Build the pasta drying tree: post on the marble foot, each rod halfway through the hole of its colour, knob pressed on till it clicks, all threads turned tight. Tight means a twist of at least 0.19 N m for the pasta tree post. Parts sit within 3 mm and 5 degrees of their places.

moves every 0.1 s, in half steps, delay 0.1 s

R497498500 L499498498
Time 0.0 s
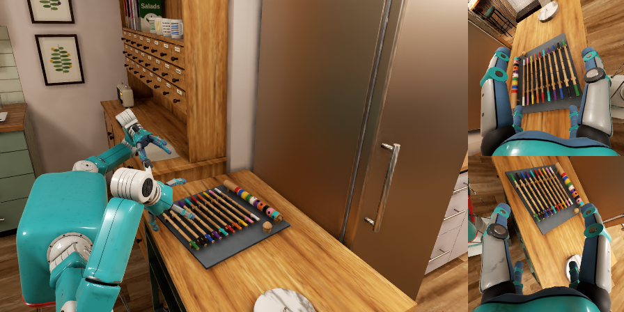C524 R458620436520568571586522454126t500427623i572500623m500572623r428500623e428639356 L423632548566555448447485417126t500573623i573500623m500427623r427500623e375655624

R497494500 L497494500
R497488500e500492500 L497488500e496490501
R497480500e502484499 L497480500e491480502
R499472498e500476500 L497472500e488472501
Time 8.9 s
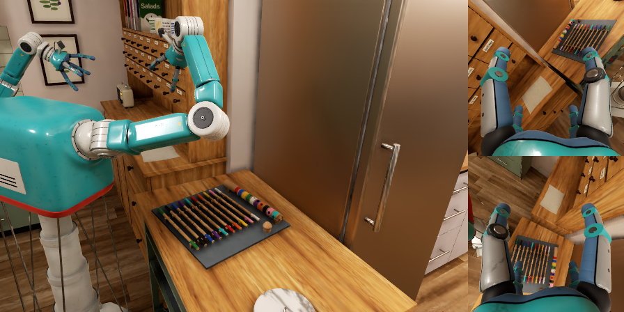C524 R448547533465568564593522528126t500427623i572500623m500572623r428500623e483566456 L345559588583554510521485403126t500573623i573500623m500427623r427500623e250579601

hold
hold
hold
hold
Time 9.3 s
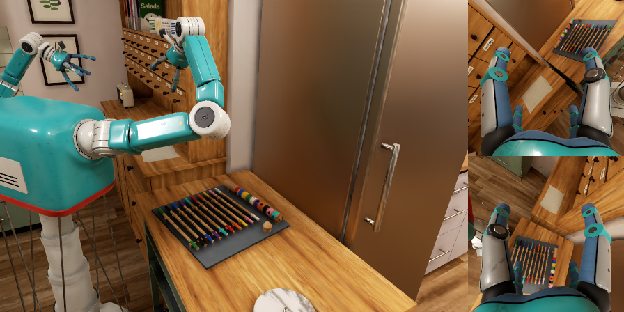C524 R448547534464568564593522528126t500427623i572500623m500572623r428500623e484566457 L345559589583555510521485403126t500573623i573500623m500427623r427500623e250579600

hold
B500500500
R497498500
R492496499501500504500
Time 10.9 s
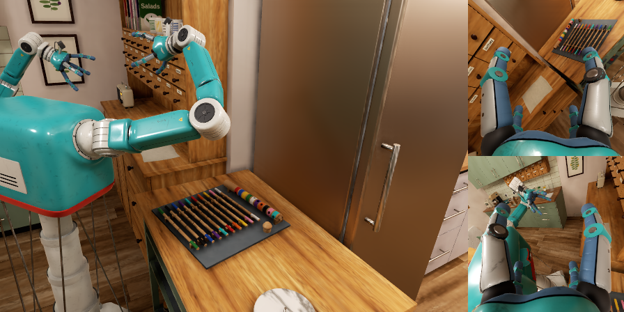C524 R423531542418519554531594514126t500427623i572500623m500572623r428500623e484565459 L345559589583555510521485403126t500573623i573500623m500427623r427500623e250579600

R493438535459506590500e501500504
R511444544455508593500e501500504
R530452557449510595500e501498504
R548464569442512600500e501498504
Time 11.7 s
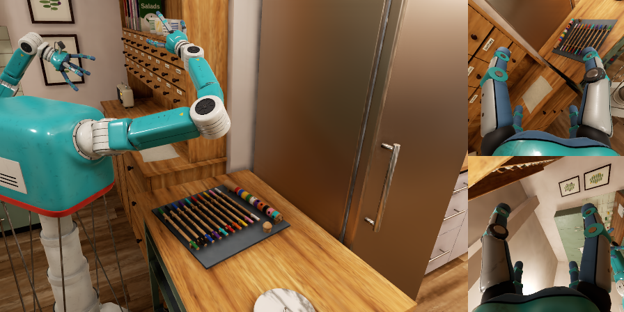C524 R440519568450466580414532460126t500427623i572500623m500572623r428500623e484565461 L345559589583555510521485403126t500573623i573500623m500427623r427500623e250579600

R598604575427530606500e501500504
R593632558426534602500e501502504
R589656543425540588500e502502509
R595652534436546548500e508520524
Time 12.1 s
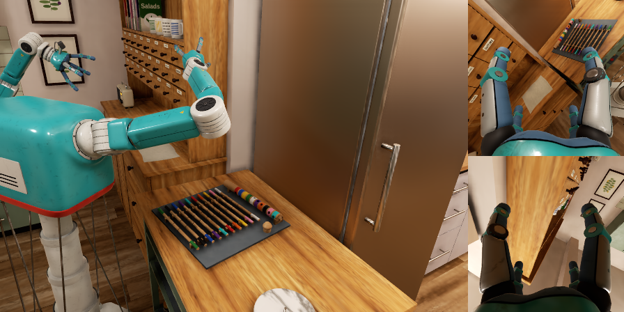C524 R465549584495500600421439496126t500427623i572500623m500572623r428500623e484565462 L345559589583555510521485403126t500573623i573500623m500427623r427500623e250579600

R597628530447540499500e513538540
R595610524453528473500e512548543
R588600515454516465500e510552540
R578602504452510466500e507554537
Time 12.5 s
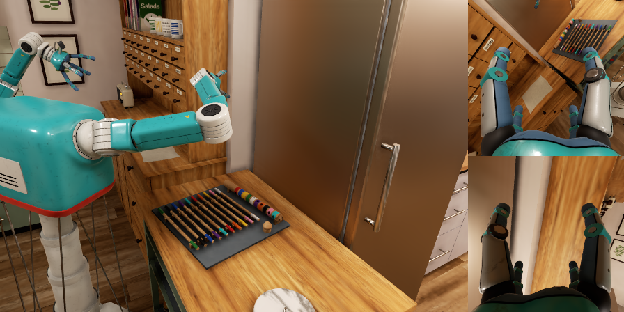C524 R485577590520535591418454535126t500427623i572500623m500572623r428500623e487574471 L345559589583555510521485404126t500573623i573500623m500427623r427500623e250579600

R570606493451504471500e505558534
R561612485451498477500e503562528
R551614475450494483500e499562523
R541612467450490487500e497560520
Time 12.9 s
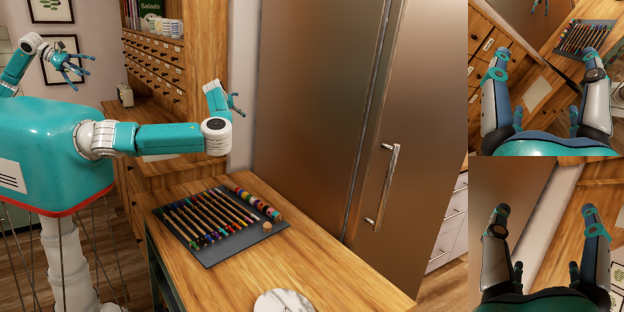C524 R499602586528562573412485546126t500427623i572500623m500572623r428500623e487587477 L345559589583555510521485403126t500573623i573500623m500427623r427500623e250579600

R531610462452486493500e495556516
R523604458455484496500e493554510
R514598455458480501500e492554509
R508590454461480504500e491548504
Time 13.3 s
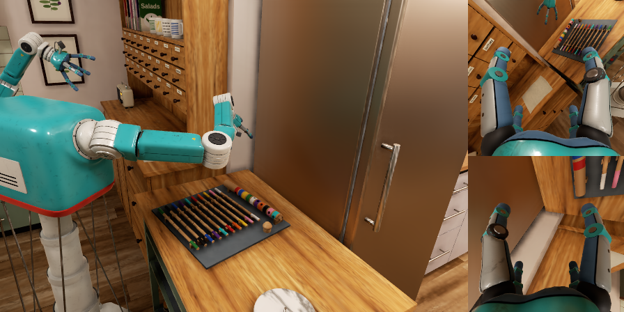C524 R504624578523581554408501539126t500427623i572500623m500572623r428500623e486597479 L345559589583555510521485403126t500573623i573500623m500427623r427500623e250579600

R503582453466480508500e491544504
R497572455472480509500e490540500
R495564459476482508500e490536500
R494552462479484508500e492530499
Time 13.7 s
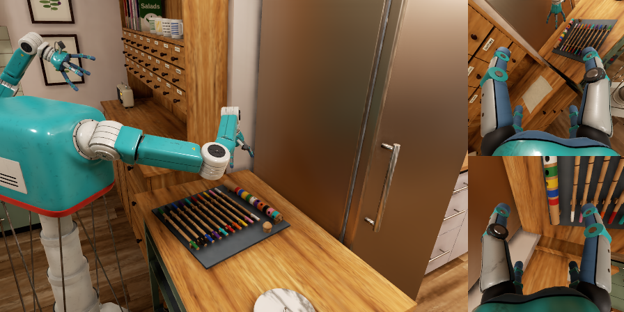C524 R504642568511593535403503523126t500427623i572500623m500572623r428500623e484607480 L345559589583555510521485403126t500573623i573500623m500427623r427500623e250579600

R493544468482486509500e493524500
R493532473486488508500e493520498
R495522479492490506500e496514501
R496514485495494504500e497510500
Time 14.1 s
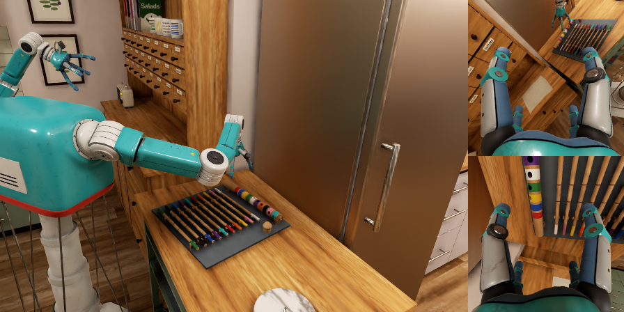C524 R502652561501597523401498512126t500427623i572500623m500572623r428500623e482613479 L345559589583555510521485403126t500573623i573500623m500427623r427500623e250579600

hold
hold
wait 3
R499496498
R498494497
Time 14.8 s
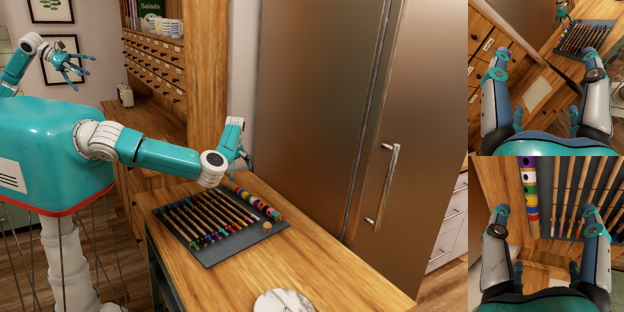C524 R502653560500597522401498511126t500427623i572500623m500572623r428500623e482613479 L345559589583555510521485403126t500573623i573500623m500427623r427500623e250579600

hold
hold
R502498499
Rt500504500i496500500m500496500r504500500
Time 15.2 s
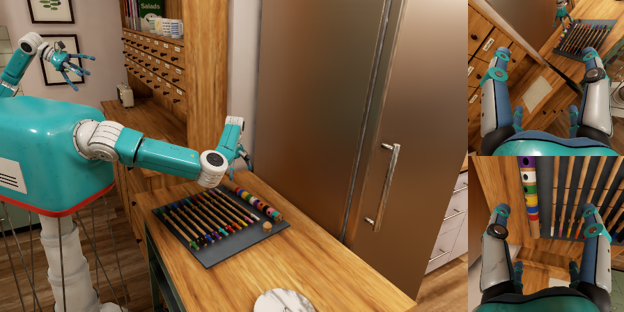C524 R502652560500597523401498512126t500427623i572500623m500572623r428500623e482613479 L345559589583555510521485403126t500573623i573500623m500427623r427500623e250579600

R502502503t500512500i488500500m500488500r512500500
R508510507
R515520514t500510499i490500499m500489499r510500499
R520528520498500501500t500507499i490500499m500490499r510500499
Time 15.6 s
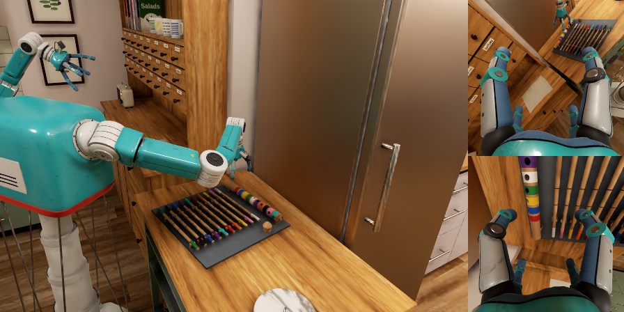C524 R504655561500597522401498511107t500439623i560500623m500560623r440500623e482614481 L345559589583555510521485403126t500573623i573500623m500427623r427500623e250579600

R526534525t500506500i489500500m500489500r511500500
R530540530t500505500i488500500m500488500r512500500
R531544529t500506500i494500500m500494500r506500500
R530544527t500507500i495500500m500495500r505500500
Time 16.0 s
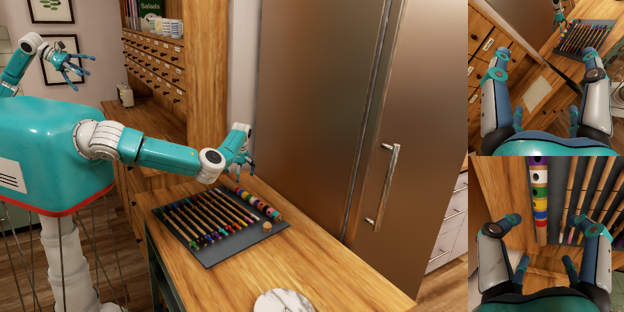C524 R509663567499598522401497511090t500446623i549500623m500549623r451500623e480615488 L345559589583555510521485403126t500573623i573500623m500427623r427500623e250579600

R524546522t500508500i496500500m500497500r504500500
R518548517t500501501i491500500m500491500r509500500
R512546509t500515499i471500494m500470494r529500494
R505538504t500503500i499500500m500499500r501500500
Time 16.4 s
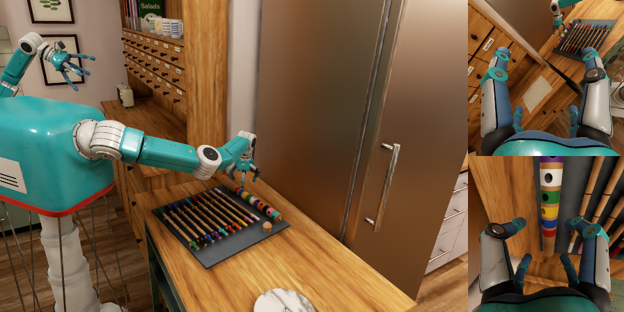C524 R514675572500598522401497511071t500454624i538500623m500538623r462500623e475617499 L345559589583555510521485404126t500573623i573500623m500427623r427500623e250579600

R500528500i506500501m500506501r494500501
R500518500m500515502
hold
Ri503500500r497500500
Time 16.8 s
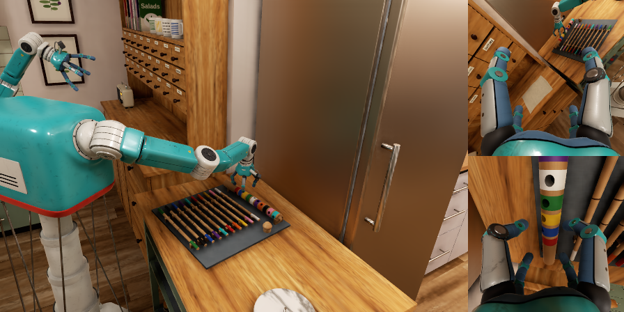C524 R515680572500598522401497511074t500456623i543500624m500543623r457500624e474618501 L345559589583555510521485403126t500573623i573500623m500427623r427500623e250579600

R499496498
hold
hold
hold
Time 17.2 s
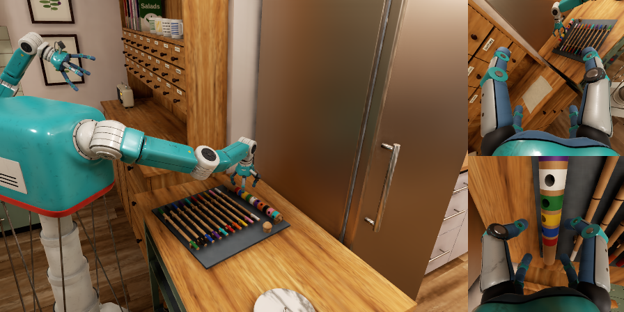C524 R515679572500598522401497511075t500456623i544500624m500544623r456500624e474618501 L345559589583555510521485403126t500573623i573500623m500427623r427500623e250579600

hold
R499504498
R499514498
R496524498499502498500
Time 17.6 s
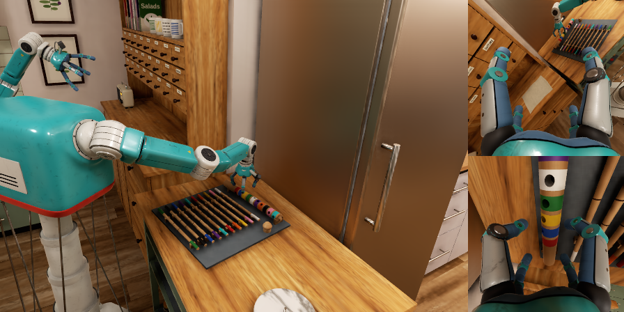C524 R515680572500598522401497511075t500456623i544500624m500544623r456500624e474618501 L345559589583555510521485403126t500573623i573500623m500427623r427500623e250579600

R498530497
R498532497499500498500
R496532498
R496524498499500498500
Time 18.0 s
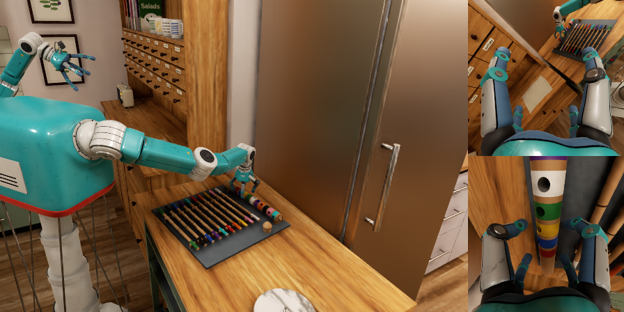C524 R514689572501598521401499512075t500456623i544500624m500544623r456500624e471621503 L345559589583555510521485403126t500573623i573500623m500427623r427500623e250579600

R498516497
R499508498
hold
hold
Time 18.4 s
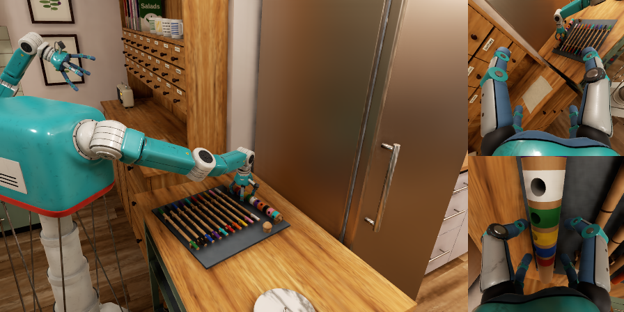C524 R514691572501598520401499512075t500456623i544500624m500544623r456500624e470622504 L345559589583555510521485403126t500573623i573500623m500427623r427500623e250579600

hold
Rt500505500i495500500m500495500r505500500
hold
Rt500505500m500495500
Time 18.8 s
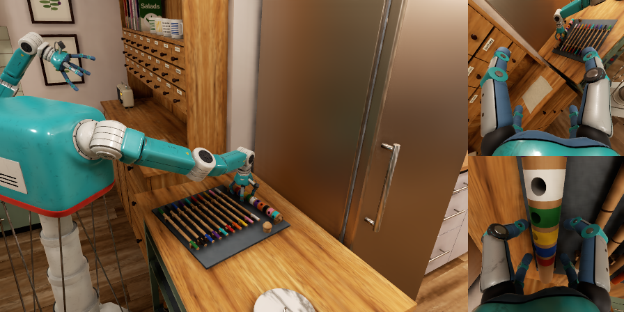C524 R514691572501598520401499512070t500459623i542500624m500542623r458500624e471622504 L345559589583555510521485403126t500573623i573500623m500427623r427500623e250579600

Rt500505500i495500500m500495500r505500500
Rt500505500i495500500m500495500r505500500
Rt500505500i495500500m500495500r505500500
Rt500505500i494500500m500495500r506500500
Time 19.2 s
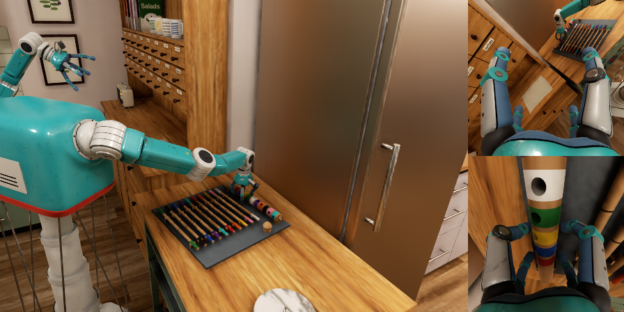C524 R514691571501598520401499512060t500464623i537500624m500537623r463500624e471622504 L345559589583555510521485403126t500573623i573500623m500427623r427500623e250579600

Rt500505500i494500500m500495500r506500500
Rt500500499i494500500m500495500r506500500
Rt500499500i494500500m500495500r506500500
Ri499500500m500495500r501500500
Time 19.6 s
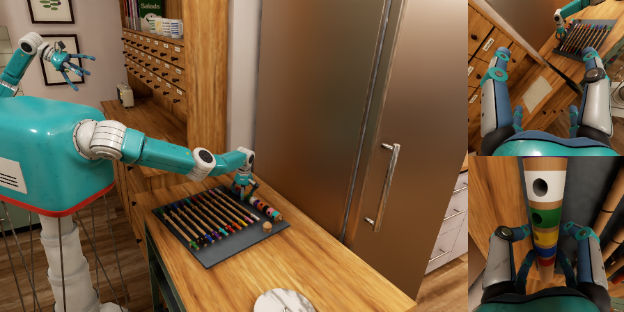C524 R514691572502598520401499512053t500465623i532500624m500532623r468500624e471622504 L345559589583555510521485403126t500573623i573500623m500427623r427500623e250579600

Rt500508498i489500496m500491497r511500496
Rt500522492i472500487m500474488r529500487
Rt500532485i458500474m500460476r542500474
Rt500533483i457500470m500458472r544500470
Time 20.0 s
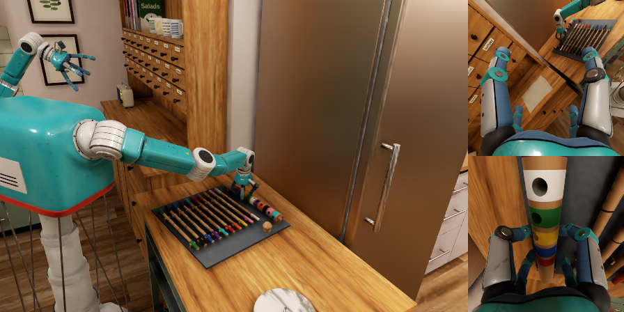C524 R514691572501598520401499512047t500469622i529500623m500529623r470500623e470622504 L345559589583555510521485403126t500573623i573500623m500427623r427500623e250579600

Ri458500471
Rt500531483
hold
hold
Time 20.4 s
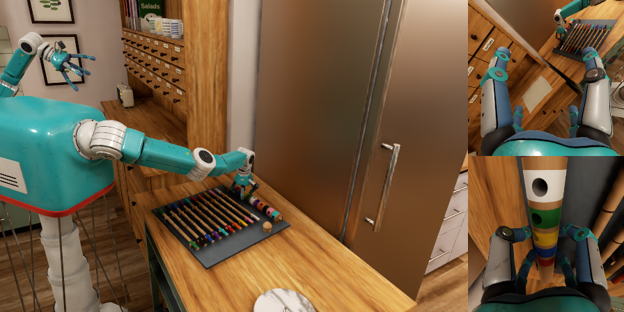C524 R514691572501598521401499512046t500469622i529500623m500529623r470500623e471622504 L345559589583555510521485403126t500573623i573500623m500427623r427500623e250579600

R500492497 L498492497
R500478497e498486501 L498480497e496482498
R499460498e496472501 L498464497e496464498
R497446500e497464500 L498452497e499454498
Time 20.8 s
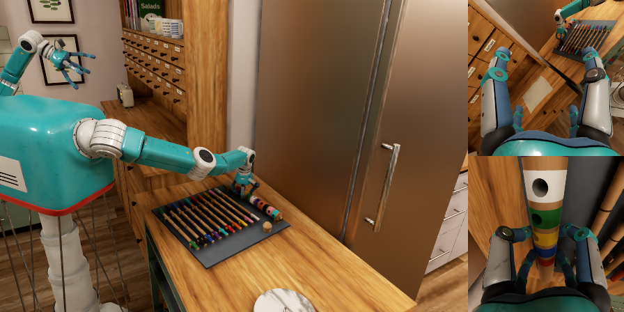C524 R514687571501598521401499512046t500470622i529500623m500529623r470500623e470619504 L345555589583555510521485403126t500573623i573500623m500427623r427500623e250575600

R498444497e498464497 L498450497e499454498
R499448498499500498500e497462500 L499454498e499456498
R500452500e497460502 L499456498e497456500
R497456500e495462504 L498460497e496460498
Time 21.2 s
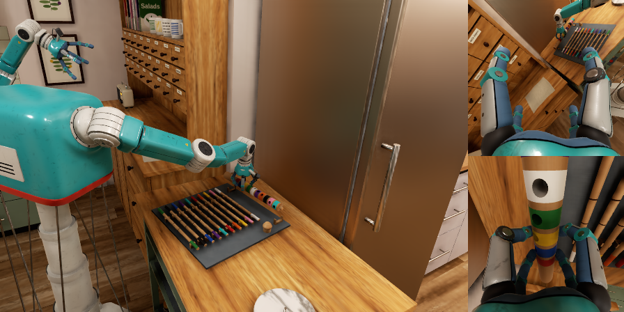C524 R514677571501598520401499512046t500470622i529500623m500529623r470500623e470611504 L345545589583555510521485403126t500573623i573500623m500427623r427500623e249565600

R499466498e492462509 L498468497e493466498
Le493484498
hold
hold
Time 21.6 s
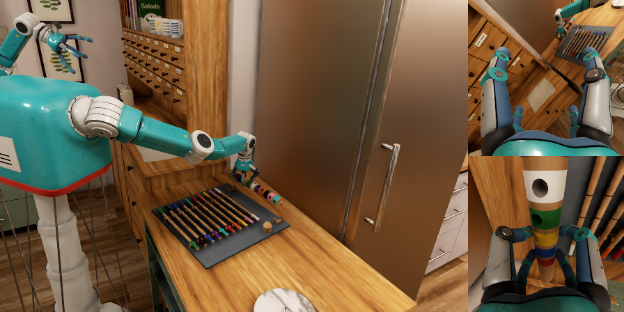C524 R514674571501598520401499512046t500470622i529500623m500529623r470500623e469606505 L345542589583555510521485404126t500573623i573500623m500427623r427500623e248560599

hold
Ri458500472m499458472
R500490497499500498500m499458472
R503486490498498494500m499458472
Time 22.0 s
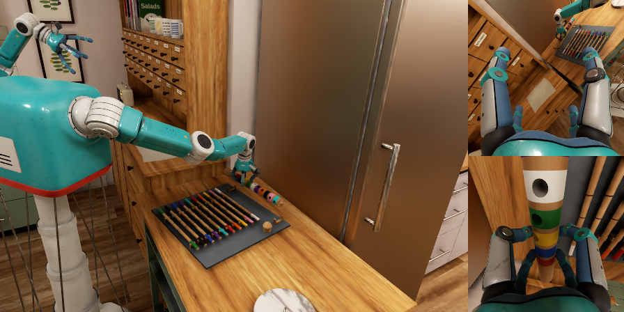C524 R514673571502598520401499512046t500470622i529500623m500529623r470500623e469606505 L345541589583555510521485403126t500573623i573500623m500427623r427500623e248560599

R506478481497494490500m499458472
R511464462495490484500m499458471r544500469
R517452445493486478500m499458471
R524442428492480469500m498458471
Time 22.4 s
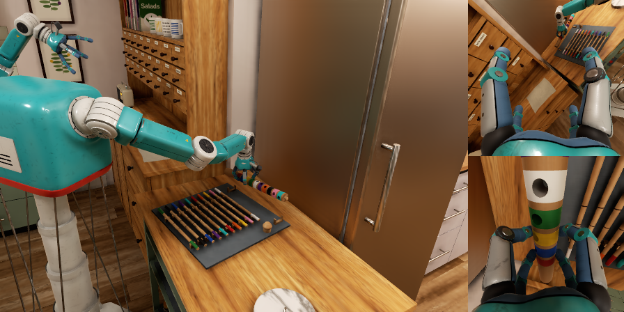C524 R516669566509598518401508506046t500470622i529500623m500529623r470500623e471608497 L345541589583555510521485403126t500573623i573500623m500427623r427500623e248560599

R526436421491476464500m498458471
R525436417490476463500m498458471
R524438415490476463500t500530484m498458471
R526442414489476461500m498458471
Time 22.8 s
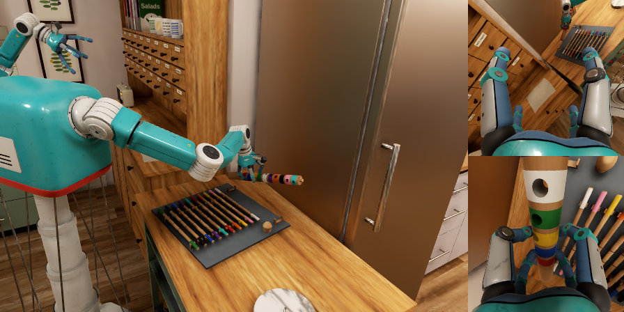C524 R523655546534593515408537486046t500470622i529500623m500529623r470500623e479604470 L345541589583555510521485403126t500573623i573500623m500427623r427500623e249560599

R525444412490476460500m498458471
R524450408490474460500m498458471e503454396
R524454405489474458500m498458471
R523462403488474457500m498458471
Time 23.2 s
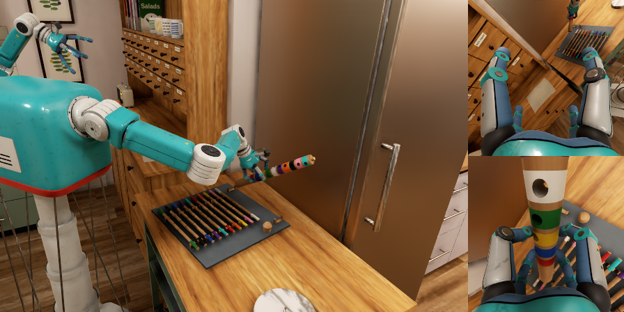C524 R530645526558580517427560466046t500470622i529500623m500529623r470500623e480593447 L345541589583555510521485403126t500573623i573500623m500427623r427500623e248560599

R519470401487472455500m498458471
R518478400487472455500m498458471
R517484398489472456500m498458471e464450415
R514492395488472454500m498458471e451478410
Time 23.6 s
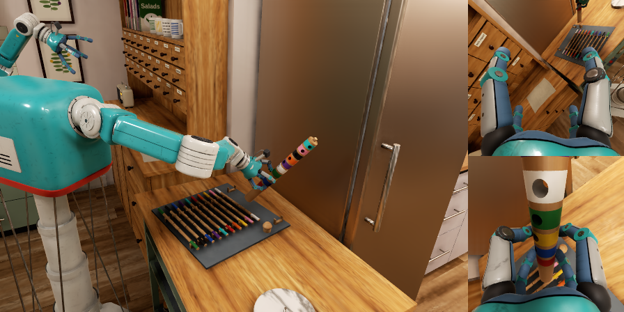C524 R534639505576559526459575448046t500470622i529500622m500529623r470500623e475579427 L345541589583555510521485403126t500573623i573500623m500427623r427500623e248560599

R512498389488472454500m498458471e437506408
R509500388488472454500m498458471e422530408
R509498388489474456500m498458471e408548413
R507500388489476458500m498458471e393570423
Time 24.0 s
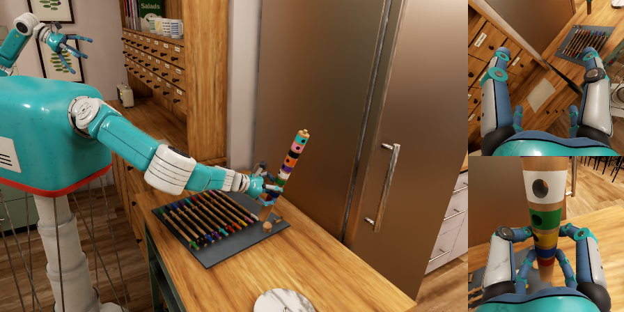C524 R537639482585535540497578437046t500470622i528500622m500529623r470500623e459584408 L345541589583555510521485403126t500573623i573500623m500427623r427500623e248560599

R502502392490480463500m497458471e382592441
R498504407491486474500m497458471e388596466
R497502425495490484500m497458471e396604495
R499500431498492487500m497458471
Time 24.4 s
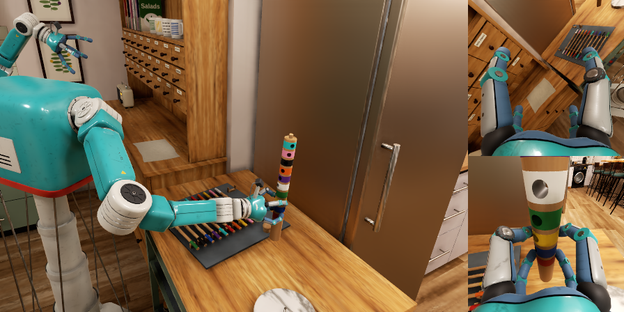C524 R537640464585522548519573434046t500470622i528500622m500529623r470500623e440598399 L345541588583555510521485403126t500573623i573500623m500427623r427500623e249560599

R497508415496496491500m497458471
R489514398497498492500i459500473m497458471
R486512394m497458471
R487508395500498497500m497458471
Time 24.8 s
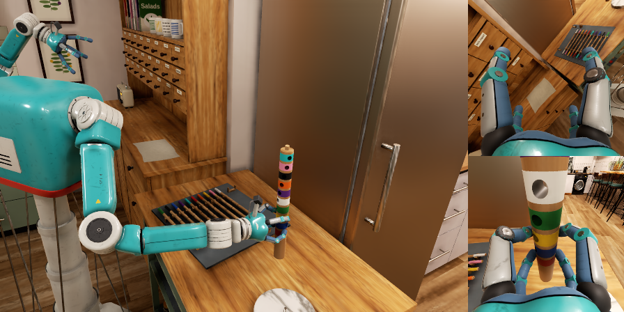C524 R535644443585518550525570433046t500470622i528500622m500529623r470500623e418626411 L345541589583555510521485403126t500573623i573500623m500427623r427500623e249560599

R488508400m497458471
R491514410m497458471
R493522430m497458470
R496528451m497458470
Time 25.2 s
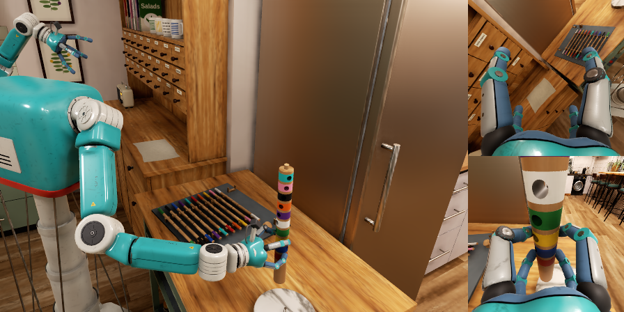C524 R533648423584518551526570433046t500470622i528500622m500529623r470500623e419627412 L345541589583555510521485403126t500573623i573500623m500427623r427500623e249560599

R497532472m497458470
R499532488m497458470
R499524498m497458470r545500468
R500516500m497458470
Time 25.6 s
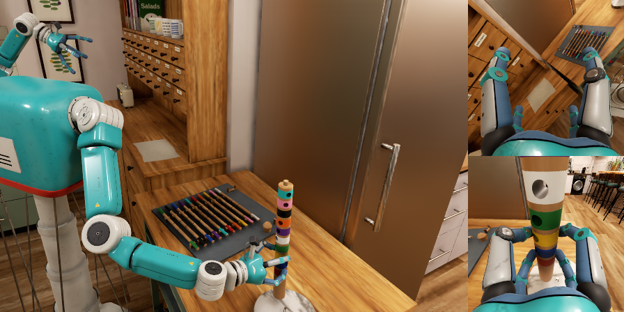C524 R533655419584518551526570433046t500470622i528500622m500529623r470500623e421629415 L345541589583555510521485403126t500573623i573500623m500427623r427500623e248560599

Rm497458470
Rm497458470
Ri459500474m497458471
Rm497458471
Rm497458470
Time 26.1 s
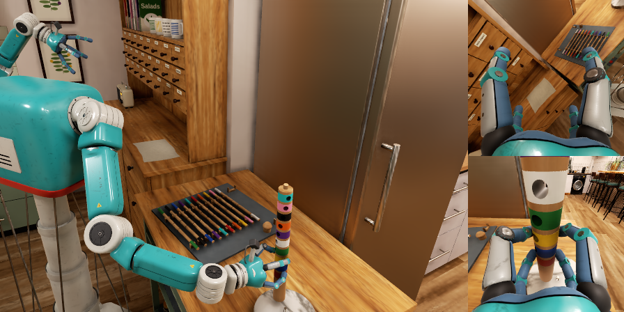C524 R533656420584518551526570433046t500470622i528500622m500529623r470500623e422629416 L345541589583555510521485403126t500573623i573500623m500427623r427500623e248560599

Rm497458470
Rm497458470
Rm497458470
Rm497458470
Rm497458470
R499498498m497458470
R502498493m497458470
R508498487498500501500m496458470
R513500480500500503500i460501474m496458470
R517502475498502504500m496458470
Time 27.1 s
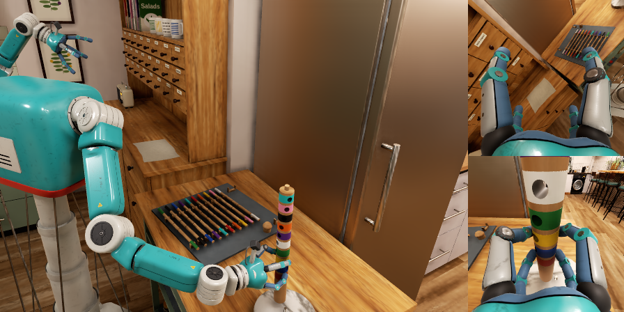C524 R534657418584518551525570433046t500470622i528500622m500529623r470500623e423629415 L345541589583555510521485403126t500573623i573500623m500427623r427500623e249560599

R518500477i460501475m496458470
R513500480498500501500i460501475m496458470r545501468
R508502487i460501475m496458470
R504502495i460501475m496458470
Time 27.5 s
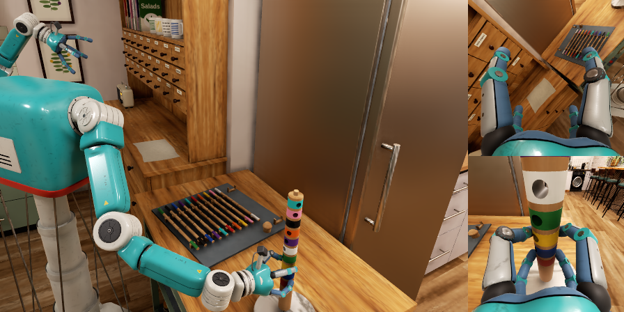C524 R537658413584521550523570432046t500470622i528500622m500529623r470500623e429626415 L345541589583555510521485403126t500573623i573500623m500427623r427500623e249560599

R500504500i460501475m496458470
R500504500i460501475m496458470
R500504500t500529485i460501475m496458470r545501468
R500504500i460501475m496458470r545501468
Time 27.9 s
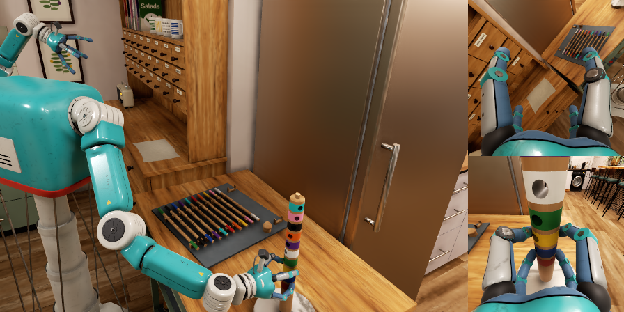C524 R537660413584521550523569432046t500470622i528500622m500529623r470500623e430626415 L345541589583555510521485403126t500573623i573500623m500427623r427500623e249560599

Ri460501475m496458470r544501468
Ri460501475m496458470r544501468
Ri460501475m496458470r544501468
Ri460501475m496458470r544501468
Ri460501475m496458470r544501468
